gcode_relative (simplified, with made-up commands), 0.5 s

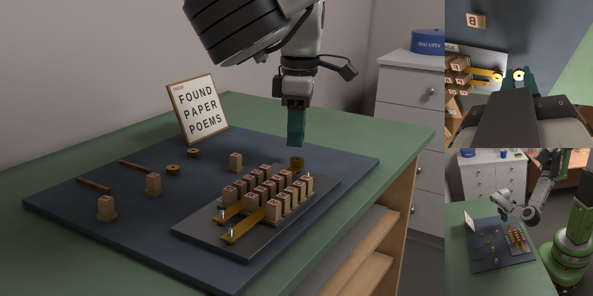R 612 -113 72, 0 -1 -100, 24 -97 1, 22. Base. Camera 335 718 385, 43 -83 -36, -89 -46 0

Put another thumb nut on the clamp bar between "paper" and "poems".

G91 G1 X-48.8 Y78.5 Z-0.8 A0.0 B0.2 C47.4 S0.2
